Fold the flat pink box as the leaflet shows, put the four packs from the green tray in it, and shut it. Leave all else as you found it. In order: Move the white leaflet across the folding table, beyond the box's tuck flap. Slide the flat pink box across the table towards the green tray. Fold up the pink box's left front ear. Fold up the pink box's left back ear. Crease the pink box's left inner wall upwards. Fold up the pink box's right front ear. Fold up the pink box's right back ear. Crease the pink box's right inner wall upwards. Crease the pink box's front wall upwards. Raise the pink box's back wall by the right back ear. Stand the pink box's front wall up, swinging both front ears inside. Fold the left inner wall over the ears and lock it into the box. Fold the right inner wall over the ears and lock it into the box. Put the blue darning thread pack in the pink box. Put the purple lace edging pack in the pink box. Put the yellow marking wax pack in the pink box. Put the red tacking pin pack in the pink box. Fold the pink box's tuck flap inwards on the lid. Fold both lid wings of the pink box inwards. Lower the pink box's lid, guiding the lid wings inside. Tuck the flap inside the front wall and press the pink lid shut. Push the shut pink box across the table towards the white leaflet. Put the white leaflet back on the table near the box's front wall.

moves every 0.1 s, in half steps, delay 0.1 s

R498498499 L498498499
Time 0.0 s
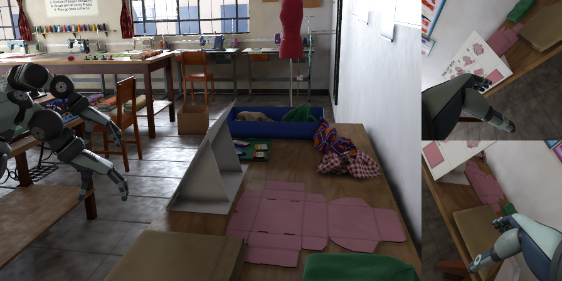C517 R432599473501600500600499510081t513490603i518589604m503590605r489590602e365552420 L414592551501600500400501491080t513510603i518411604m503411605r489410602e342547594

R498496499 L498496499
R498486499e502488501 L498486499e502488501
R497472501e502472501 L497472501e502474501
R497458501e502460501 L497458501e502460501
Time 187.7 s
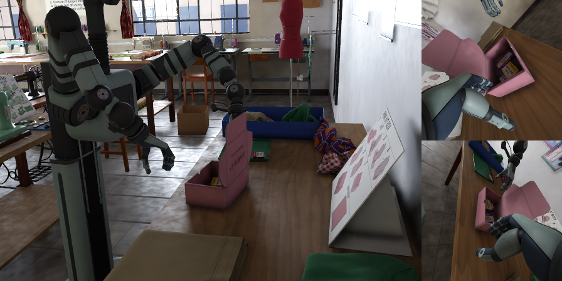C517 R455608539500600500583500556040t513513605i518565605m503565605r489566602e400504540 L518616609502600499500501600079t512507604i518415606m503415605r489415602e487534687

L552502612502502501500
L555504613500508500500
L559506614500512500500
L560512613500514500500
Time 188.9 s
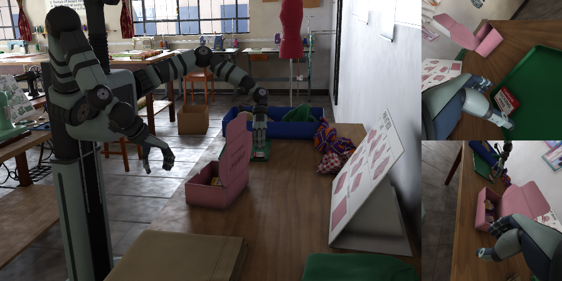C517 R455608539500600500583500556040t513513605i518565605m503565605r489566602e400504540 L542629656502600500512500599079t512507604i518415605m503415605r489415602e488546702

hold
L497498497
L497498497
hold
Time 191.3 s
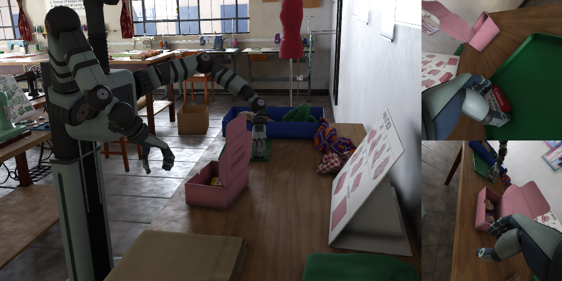C517 R455608539500600500583500556040t513513605i518565605m503565605r489566602e400504540 L541640655502600500506500600058t513497604i518426605m504426605r489425602e489553703

Lt500497500i500501500m500500501
Lt500492500i500502500m500501500r500501500
Lt500487500i500504500m500503500
Lt500486500i500506500m500504500
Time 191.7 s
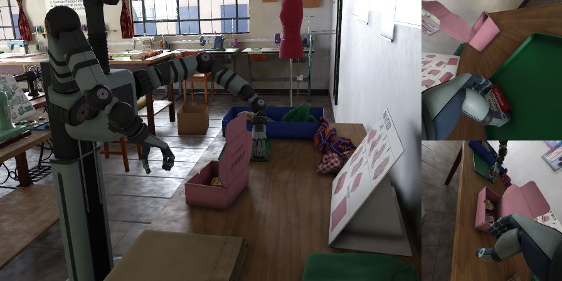C517 R455608539500600500583500556040t513513605i518565605m503565605r489566602e400504540 L541640656502600500506500600057t513496604i518427605m503426605r489426602e489553703

Lr500502500
Li500507500m500505500
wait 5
L497494501
L497456501
L495414496
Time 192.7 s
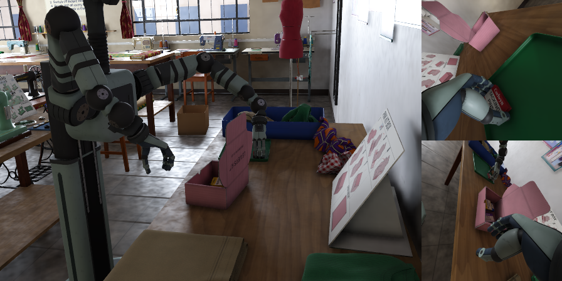C517 R455608539500600500583500556040t513513605i518565605m503565605r489566602e400504540 L541640656501600500506500600055t513495604i518427605m503427605r489426602e489553703

L484396473500498500500
L469406449500496500500
L455438418500492500500
L445468398500490500500
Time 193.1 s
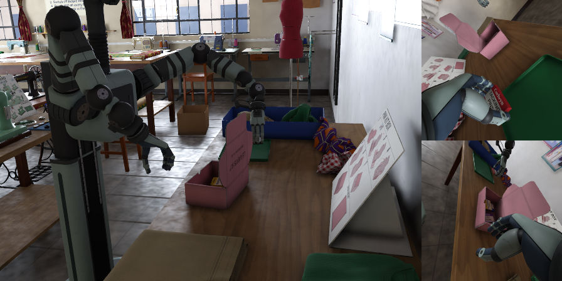C517 R455608539500600500583500556040t513513605i518565605m503565605r489566602e400504540 L538622651502600500505500600055t513495604i518427605m503427605r489426602e485541704

L440486387500490500500
L440488387500492500500e512490462
L440492387
L444494389
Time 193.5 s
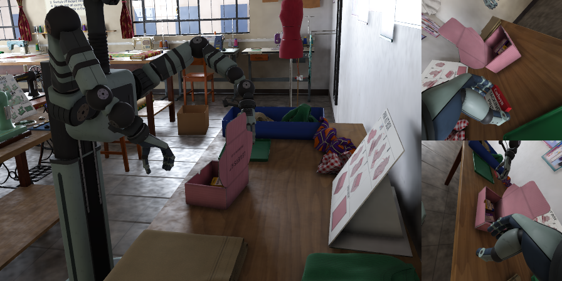C517 R455608539500600500583500556040t513513605i518565605m503565605r489566602e400504540 L527617628502600500498500600055t513495604i518427605m503427605r489426602e485536699

L450496391
L455498393500504500500
L457498395500506500500
L458498396498508499500
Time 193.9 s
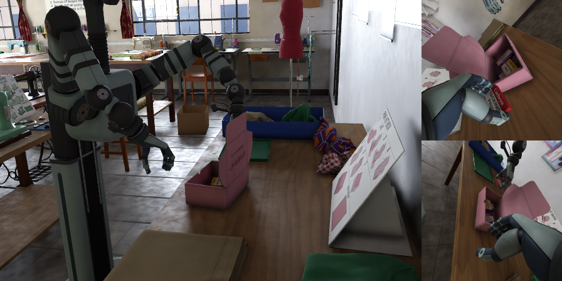C517 R455608539500600500583500556040t513513605i518565605m503565605r489566602e400504540 L516617606502600500499500600055t513495604i518427605m503427605r489426602e488534685

L460498399498508499500
L460498399500510500500
L460498399500510500500e499518413
L460500397500508500500
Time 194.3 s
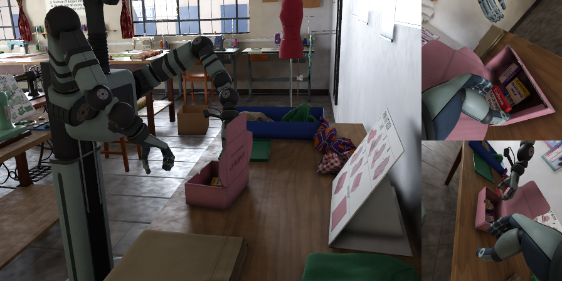C517 R455608539500600500583500556040t513513605i518565605m503565605r489566602e400504540 L508617584502600500505500600055t513495604i518427605m503427605r489426602e488535667

L460500399500508500500t499487499r501502500
L462498404498508499500
L475498440498506499500
L490498480
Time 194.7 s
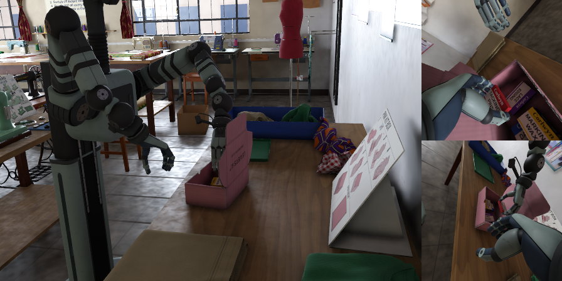C517 R455608539500600500583500556040t513513605i518565605m503565605r489566602e400504540 L500617562501600500511499599055t513495604i518427605m503427605r490426602e486539648

hold
hold
hold
hold
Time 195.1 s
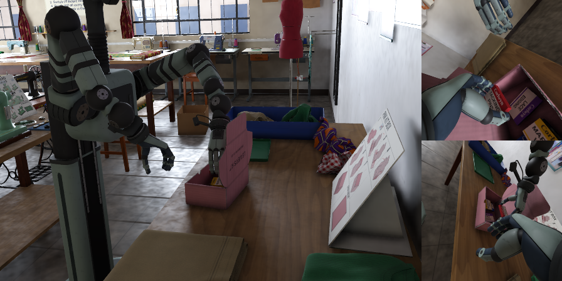C517 R455608539500600500583500556040t513513605i518565605m503565605r489566602e400504540 L499617559501600500512500599055t512495604i518427605m503427605r490426602e485539646

hold
L498498506
L500498506
hold
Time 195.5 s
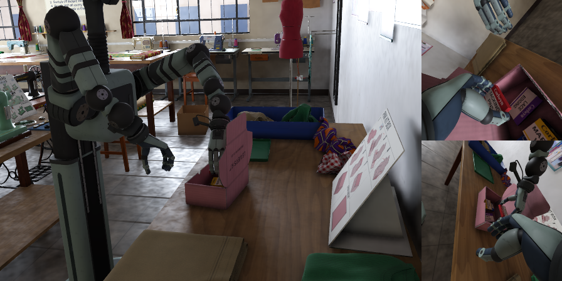C517 R455608539500600500583500556040t513513605i518565605m503565605r489566602e400504540 L499617559501600500512500599055t512495604i518427605m503427605r490426602e485539646

hold
hold
L498534499
L501570498501500498500
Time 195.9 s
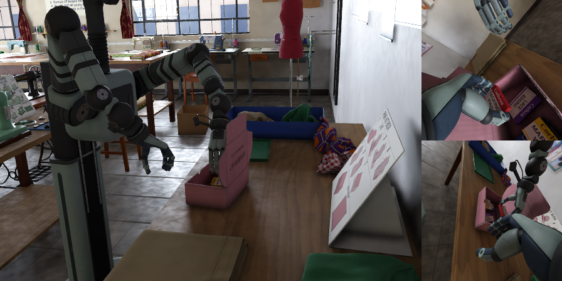C517 R455608539500600500583500556040t513513605i518565605m503565605r489566602e400504540 L499617559502600500512500599055t512495604i518427605m503427605r490426602e485539646

L501590496
L503582497499500497500
L500560500
L499536502
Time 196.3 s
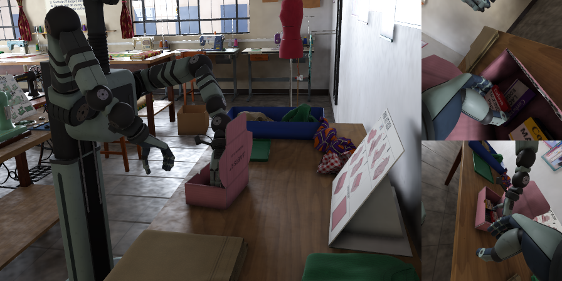C517 R455608539500600500583500556040t513513605i518565605m503565605r489566602e400504540 L500634558503600500512499599055t512495604i518427605m503427605r490426602e487549642

L497516501
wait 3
Lt500494500i500504500m500502500r500501500
L501496504t501500500i500501500m500501500r500501500
Lt500501500i500499500m500499500r500499500
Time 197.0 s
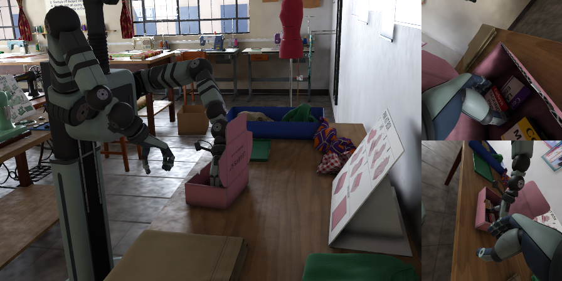C517 R455608539500600500583500556040t513513605i518565605m503565605r489566602e400504540 L500638558503600500512500599055t512495604i518427605m503427605r490426602e487552641

L499490502
L497456501t499500500i500498500m500498500r500498500e497478508
L499418504m500498500r500498500e494454517
L506400519500498500500t500505500i500495500m500495500r500495500e495442532
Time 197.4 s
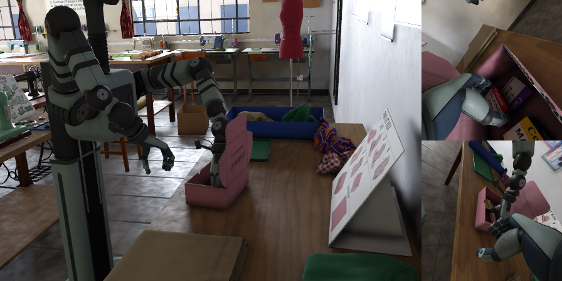C517 R455608539500600500583500556040t513513605i518565605m503565605r489566602e400504540 L500635558503600500512500599059t513497604i518426605m503425605r490425602e487550642

L511410540500496500500i500494500m500495500r500494500
L523442568500494500500r500496500
L532472588500494500500
L537492600500492500500
